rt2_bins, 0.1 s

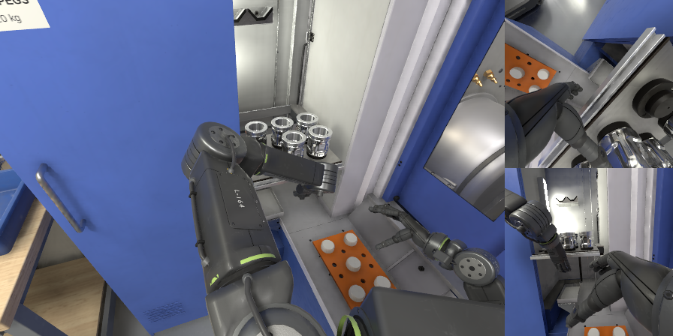R 456 -23 928, 16 81 -56, 92 9 39, 81, tips 13 -10 103, 18 89 104, 3 90 105, -11 90 102, -24 88 86. L 627 189 940, 95 27 -16, 15 5 99, 81, tips 12 30 91, 18 -108 91, 3 -110 92, -10 -108 90, -26 -103 73. Base. Camera 5 220 1478, 75 14 -64, 17 -99 -2

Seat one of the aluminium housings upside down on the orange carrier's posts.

0 128 128 128 128 128 128 0 128 128 128 128 128 128 128 128 128 128 128 128 128 128 128 124 127 128 128 128 128 0 128 123 132 128 133 132 128 133 132 128 133 132 129 133 133 128 128 128
